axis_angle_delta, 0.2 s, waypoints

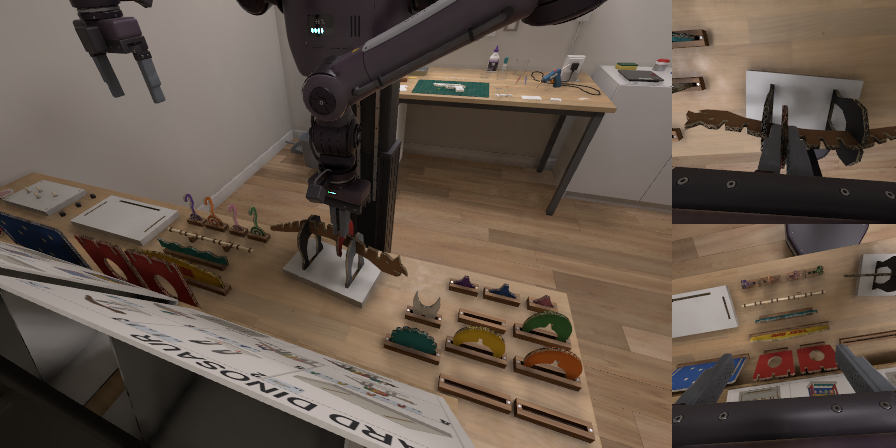R 413 -303 424, 0 0 -100, 0 100 0, 110. L 366 104 172, -1 0 -100, -7 -100 0, 6. Base. Camera 798 323 586, -68 -36 -64, -43 90 -5

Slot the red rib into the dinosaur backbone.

right position: 0.0 0.0 0.0
left position: -0.1 -0.2 -0.5; gripper: 0.0
base: 0.0 0.0 0.0
